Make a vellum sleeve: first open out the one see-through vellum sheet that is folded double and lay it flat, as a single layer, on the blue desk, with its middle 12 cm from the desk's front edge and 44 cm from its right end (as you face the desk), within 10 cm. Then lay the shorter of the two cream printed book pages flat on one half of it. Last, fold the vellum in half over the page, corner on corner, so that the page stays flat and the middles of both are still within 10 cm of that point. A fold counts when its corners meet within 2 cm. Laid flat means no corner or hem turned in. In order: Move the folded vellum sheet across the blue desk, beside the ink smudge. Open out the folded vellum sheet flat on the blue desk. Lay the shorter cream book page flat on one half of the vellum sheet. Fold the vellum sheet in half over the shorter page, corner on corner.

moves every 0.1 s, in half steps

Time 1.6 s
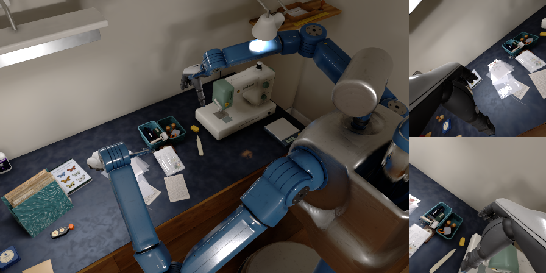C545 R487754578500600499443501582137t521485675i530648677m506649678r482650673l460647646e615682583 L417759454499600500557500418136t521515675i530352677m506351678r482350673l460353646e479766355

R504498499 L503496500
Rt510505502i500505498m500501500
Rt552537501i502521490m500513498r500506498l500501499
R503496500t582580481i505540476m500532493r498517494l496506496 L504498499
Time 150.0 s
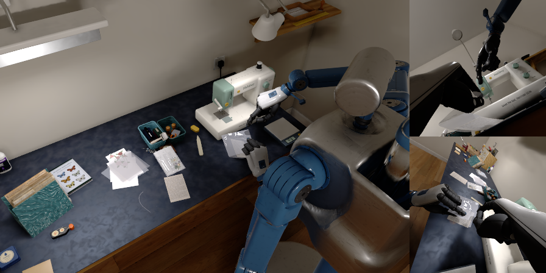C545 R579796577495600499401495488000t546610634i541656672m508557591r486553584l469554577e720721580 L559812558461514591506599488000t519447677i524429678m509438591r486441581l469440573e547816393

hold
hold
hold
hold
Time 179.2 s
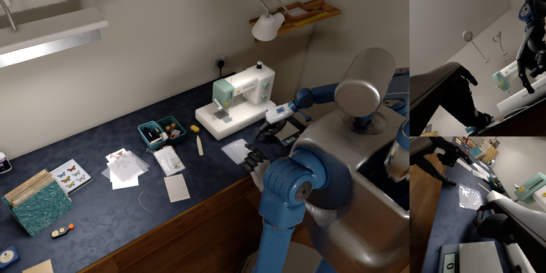C545 R594822582493600500401493490000t546610634i541656672m508557591r486553584l469554577e729725574 L555812533443514581507599489067t521494677i521373678m509438606r486443594l469444584e557813374

R528424529500488500500
R527428527499488499500
R522438523499490499500
R517452517499494499500
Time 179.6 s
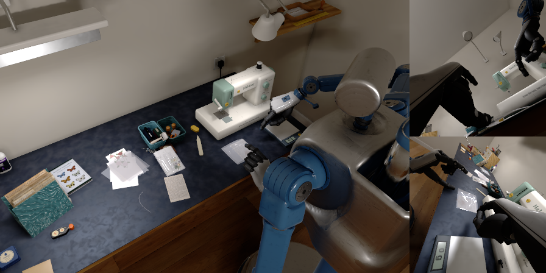C545 R599810587492600500402492483000t546610634i541656672m508557591r486553584l469554577e735718572 L555811532443513581507599489067t521494677i521373678m509438606r486443594l469444584e557813374

R510472507499496499500
R503486503
hold
hold
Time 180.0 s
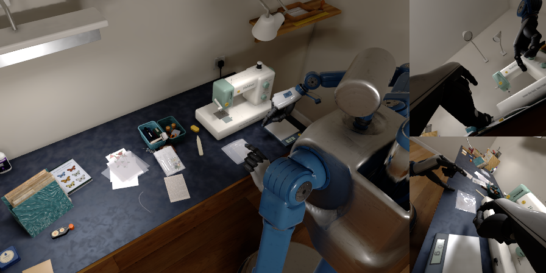C545 R601805589493600499402493481000t546610634i541656672m508557591r486553584l469554577e736717571 L555812533443514581507599489067t521494677i521373678m509438606r486443594l469444584e557813374

hold
L494476497
L487456501
L470452515497504497500
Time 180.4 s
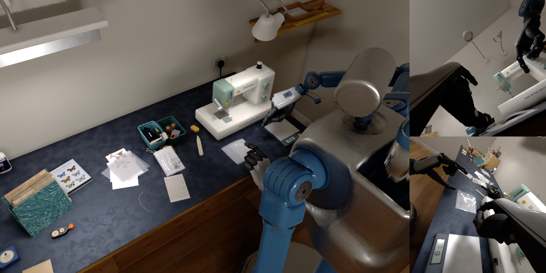C545 R601805589493600499402493481000t546610634i541656672m508557591r486553584l469554577e736717571 L554808533443514581508599489067t521494677i521373678m509438606r486443594l469444584e557813373

L456466532496510496500e466500511
L440480547493514496500e446502522
L433492557492516494500
L433500560490518493500
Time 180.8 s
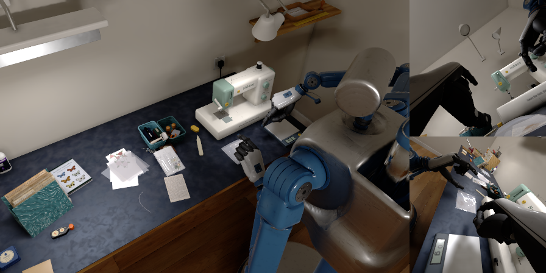C545 R601805589493600499402493481000t546610634i541656672m508557591r486553584l469554577e735717571 L544803542450520584510598483067t521494677i521373678m509438606r486443594l469444584e549813376

L438500554492516494500
L454506539493512496500
L470516524494508497500
L486528511
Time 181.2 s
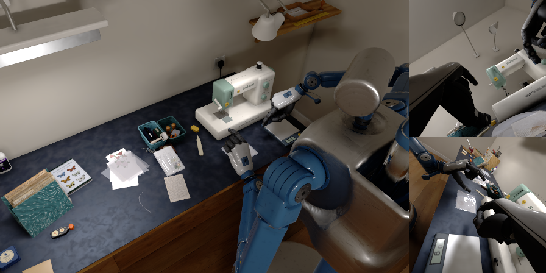C545 R601805589493600499402493481000t546610634i541656672m508557591r486553584l469554577e736717571 L535805551459526587511597477067t521494677i521373678m509438606r486443594l469444584e541813381

L493530504500502500500
L499532499e483498511
L500530497
L500520497
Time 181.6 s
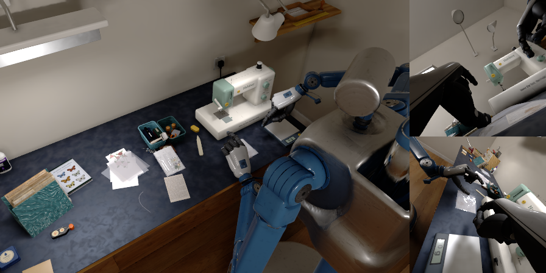C545 R601805589493600499402493481000t546610634i541656672m508557591r486553584l469554577e736717571 L534812552460526588511597477067t521494677i521373678m509438606r486443594l469444584e538813382

hold
hold
hold
hold
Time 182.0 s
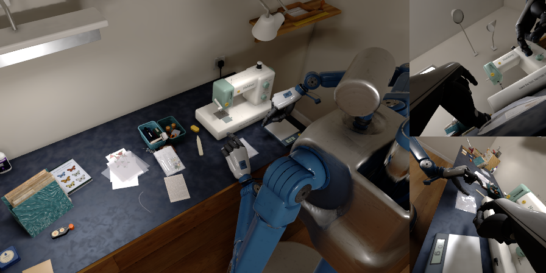C545 R601805589493600499402493481000t546610634i541656672m508557591r486553584l469554577e736717571 L534813552459526588511597477067t521494677i521373678m509438606r486443594l469444584e538813382

hold
L499500499
L499502499
L500504497
L500504497
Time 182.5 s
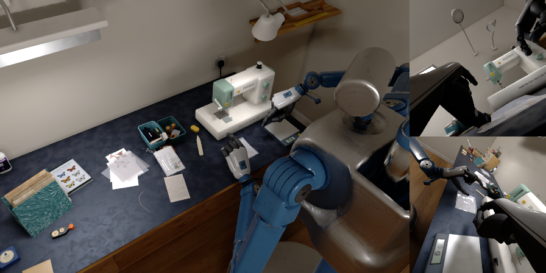C545 R601805589493600499402493481000t546610634i541656672m508557591r486553584l469554577e736717571 L534814552459526588511597477066t521493677i521373678m509438606r486443594l469444584e538813383

L500504497
hold
Lt500503500
L499502499t500504499
Lt500505499
hold
L500498497t500506500
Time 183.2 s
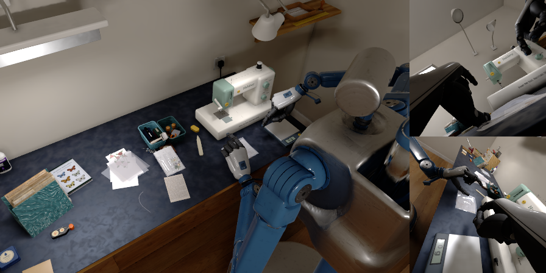C545 R601805589493600499402493481000t546610634i541656672m508557591r486553584l469554577e736717571 L534814552459526588511597476065t521491677i521373678m509438606r486443594l469444584e538813382

L500488497t500507500
L500476497t500507499
L501464496
L504460490t500499500
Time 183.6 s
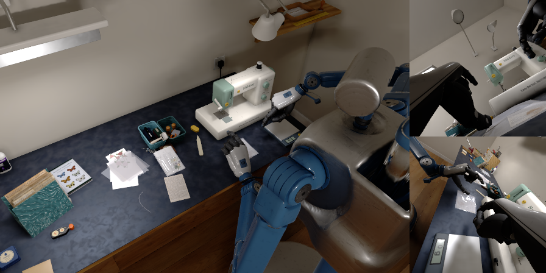C545 R601805589493600499402493481000t546610634i541656672m508557591r486553584l469554577e736717571 L534809552459526588511597476071t521498676i521373678m509438606r486443594l469444584e539813382

L517468475503500500500t500497501
L532482458504500501500t500496501
L543494444507500504500e500492466
L547500437508500503500e498490463
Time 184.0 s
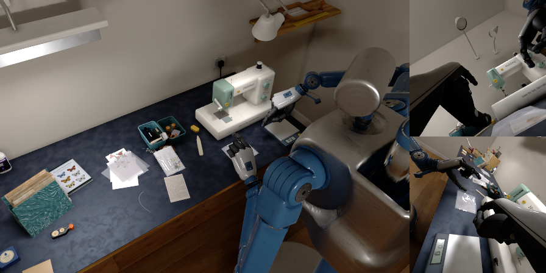C545 R601805589493600499402493481000t546610634i541656672m508557591r486553584l469554577e736717571 L541806543459523588510597479068t521495677i521373678m509438606r486443594l469444584e541812375

L549500436508498503500e500490463
L550502437508500503500e508488465
L546502444507500504500e506490469
L536502454506500503500
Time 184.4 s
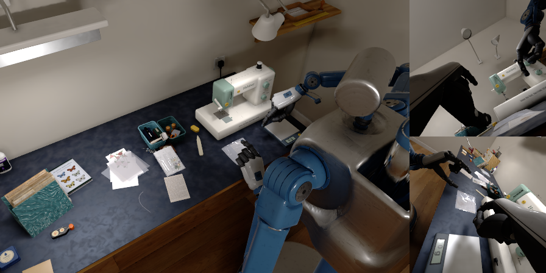C545 R601805589493600499402493481000t546610634i541656672m508557591r486553584l469554577e736717571 L551806532458518589508598483068t521494677i521373678m509438606r486443594l469444584e542809367

L522500471
hold
hold
hold
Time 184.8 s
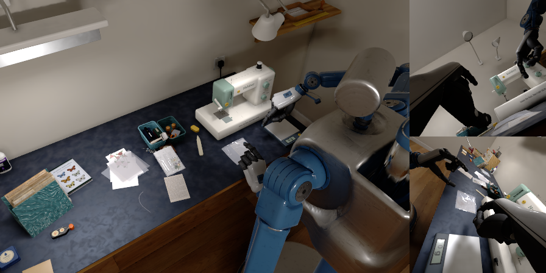C545 R601805589493600499402493481000t546610634i541656672m508557591r486553584l469554577e736717571 L552806529458517589507598484068t521494677i521373678m509438606r486443594l469444584e543809365

hold
R507478487 L493488482
R516456479500502500500 L484474463
R526428469500506500500 L471460442
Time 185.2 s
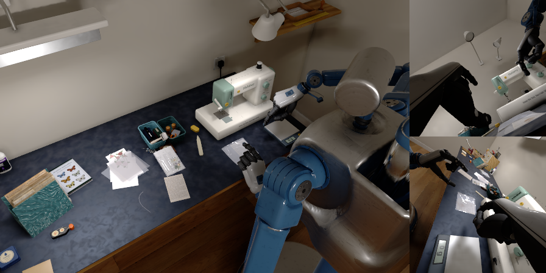C545 R603800587493600499402493482000t546610634i541656672m508557591r486553584l469554577e738716570 L550803525458518589507598484068t521494677i521373678m509438606r486443594l469444584e541807362

R530416462500506500500 L464454432
R532410461500506500500 L460452427e457458436
R532414461499506499500 L463454430e457456441
R526428469499506499500 L468462442
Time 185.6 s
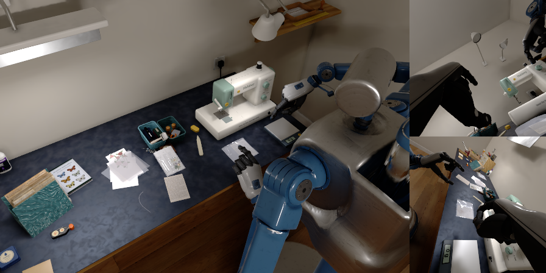C545 R609782580492600500401492487000t546610634i541656672m508557591r486553584l469554577e747708563 L543794511459518589508598484068t521494677i521373678m509438606r486443594l469444584e533799348

R522446476 L477470456
R511470486499502499500 L488482476
L494492491
hold
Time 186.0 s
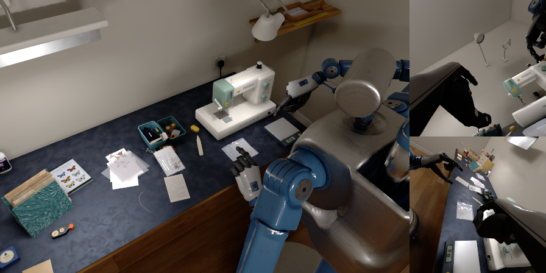C545 R611777578493600499401493488000t546610634i541656672m508557591r486553584l469554577e751705559 L541791507459518589507598484068t521494677i521373678m509438606r486443594l469444584e530794343

hold
hold
hold
hold
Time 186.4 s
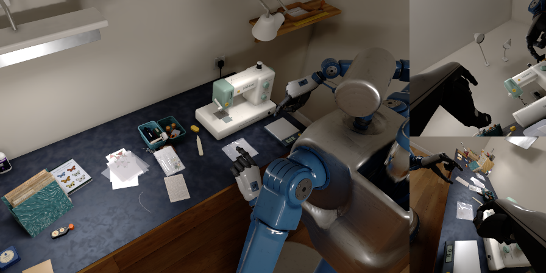C545 R611777578493600499401493488000t546610634i541656672m508557591r486553584l469554577e750705560 L541791507458517589507598484068t521494677i521373678m509438606r486443594l469444584e530794343

hold
hold
hold
hold
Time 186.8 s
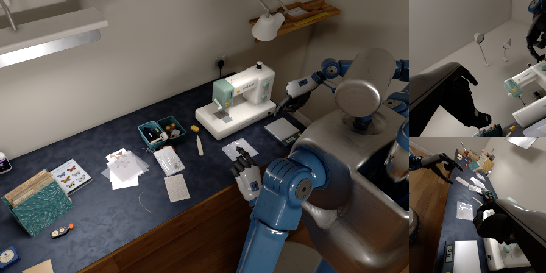C545 R611777578493600499401493488000t546610634i541656672m508557591r486553584l469554577e750705560 L541791507458517589507598484068t521494677i521373678m509438606r486443594l469444584e530794343

done
